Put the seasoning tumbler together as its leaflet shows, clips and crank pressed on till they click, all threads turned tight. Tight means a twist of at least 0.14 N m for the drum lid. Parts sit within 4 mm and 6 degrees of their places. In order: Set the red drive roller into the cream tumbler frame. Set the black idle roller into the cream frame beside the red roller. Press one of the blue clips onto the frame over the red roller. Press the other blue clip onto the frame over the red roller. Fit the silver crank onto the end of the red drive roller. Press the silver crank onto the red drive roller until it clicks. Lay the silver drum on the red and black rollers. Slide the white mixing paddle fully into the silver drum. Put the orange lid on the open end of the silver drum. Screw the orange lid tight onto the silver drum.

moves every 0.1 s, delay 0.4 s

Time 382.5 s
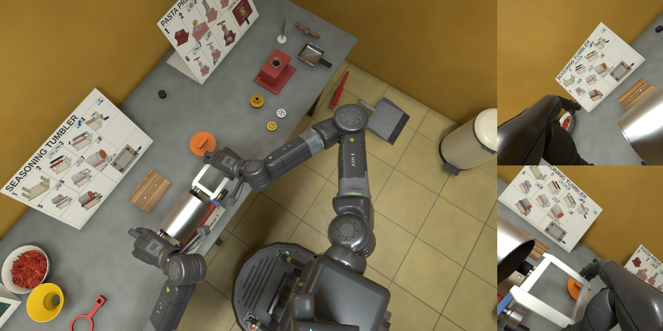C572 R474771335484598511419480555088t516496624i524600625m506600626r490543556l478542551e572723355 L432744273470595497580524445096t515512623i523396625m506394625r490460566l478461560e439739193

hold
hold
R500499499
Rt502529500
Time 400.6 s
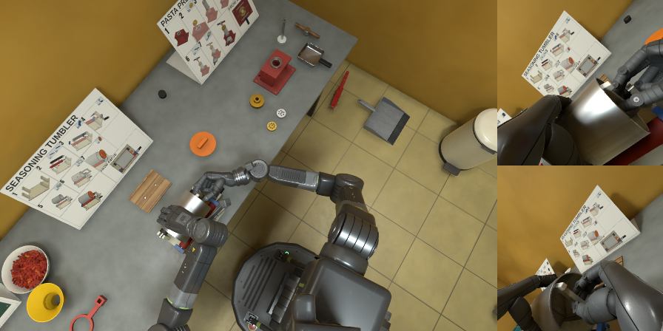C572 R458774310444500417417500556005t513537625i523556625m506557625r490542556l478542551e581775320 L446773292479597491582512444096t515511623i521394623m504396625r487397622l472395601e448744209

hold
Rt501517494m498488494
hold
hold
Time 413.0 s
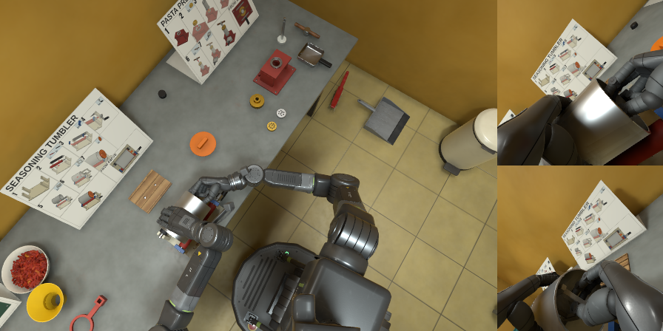C572 R455774306444500417417500556005t514536624i523556626m506557625r490542556l478542551e578775320 L445773292470595496580523445096t515512623i521394623m504397626r488397623l472395601e447745208

hold
hold
hold
hold
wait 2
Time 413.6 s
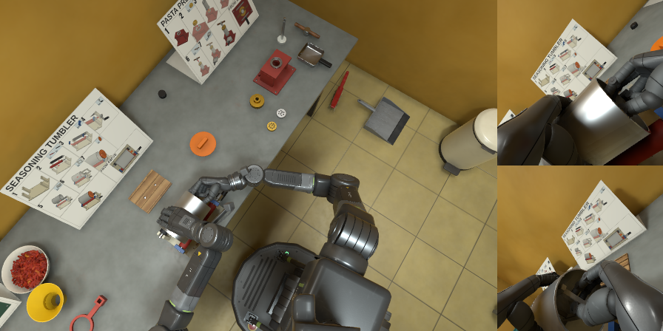C572 R455774306444500417417500556005t514536624i523556626m506557625r490542556l478542551e578775320 L445773292470595496580523445096t515512623i521394623m504397626r488397622l472395601e447745208

hold
Rt499500499i500502500m500503500r500501500
Rt499494499i500503500
Ri500503500m501504500
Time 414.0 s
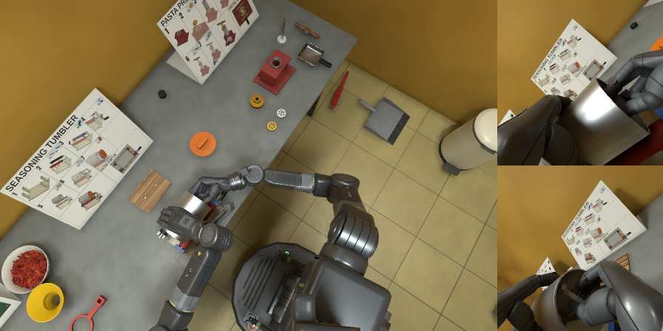C572 R455774306444500417417500556005t514536624i523556626m506557625r490542556l478542551e578775320 L445773292470595496580523445096t515512623i521394623m504397626r488397622l472395601e447745208

Rt500493500
Rt500499501i499500500m499500500
Rt500502501
Ri498500500
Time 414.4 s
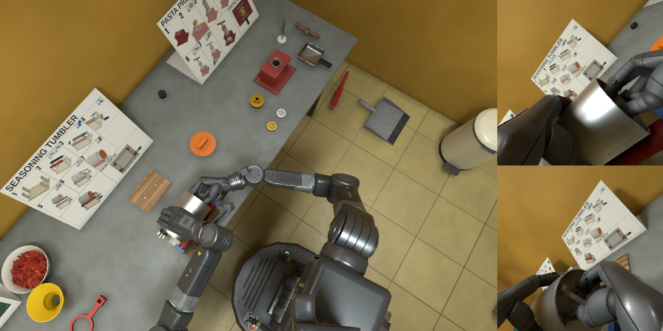C572 R455774306444500417417500556009t513535624i523558626m506559625r490543556l478542551e578775320 L445773292470595496580523445096t515512623i521394623m504397626r488397622l472395601e447745208

Ri499500500m499499500
Rt500501500
Rt500501500
hold
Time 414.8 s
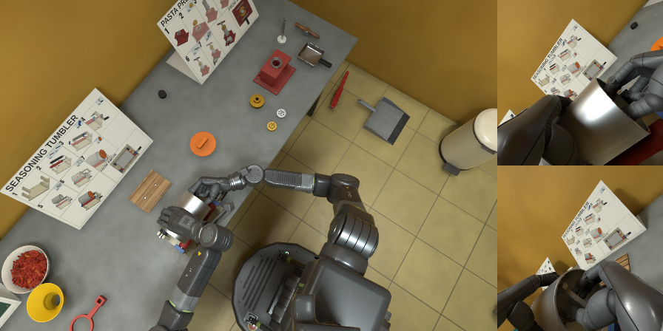C572 R455774306444500417417500556014t513531624i522559626m505560625r490543556l478542551e578775320 L445773292470595496580523445096t515512623i521394623m504397626r488397622l472395601e447745208

hold
hold
Lt501474504
hold
hold
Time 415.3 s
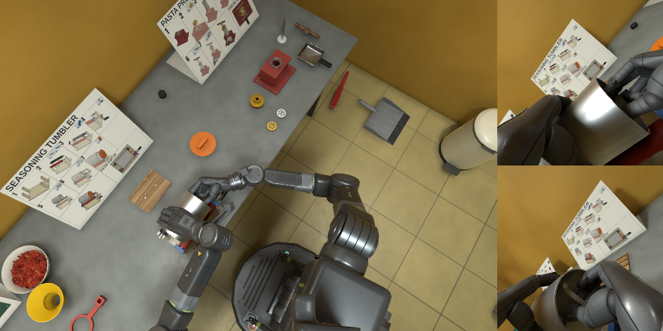C572 R455774306444500417417500556011t513533624i521559626m504559625r490543556l478542551e578775320 L445773292470595496580523445096t515512623i521394623m504397626r488397622l472395601e447745208

hold
hold
hold
L499506498500499501500
L500506498501499502500
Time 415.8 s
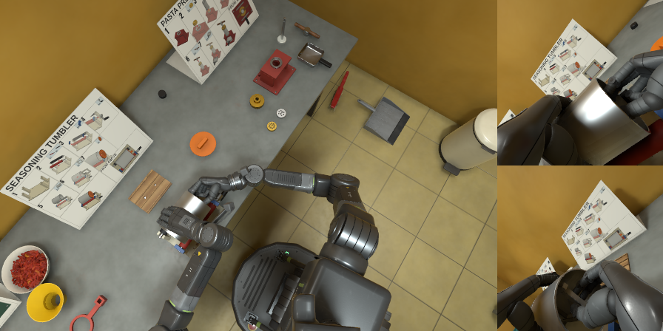C572 R455774306444500417417500556011t513533624i521559626m504559625r490543556l478542551e578775320 L445773292470595496580523445096t515512623i521394623m504397626r488397622l472395601e447745208

L500506497502500503500
L500506497502500503500
L500506497502500504500
L500506498502499503500
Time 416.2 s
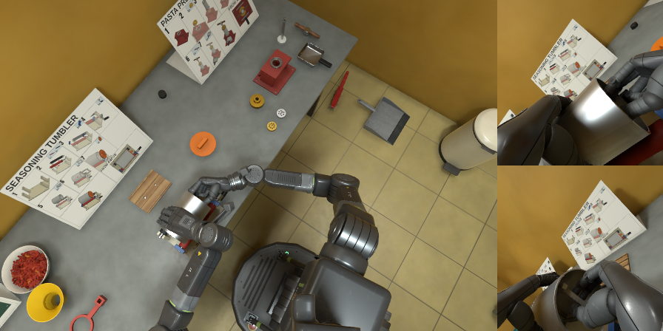C572 R455774306444500417417500556011t513533624i521559626m504559625r490543556l478542551e578775320 L445773292470595496580523445096t515512623i521394623m504397626r488397622l472395601e447745208

L500507497502499502500
hold
hold
hold
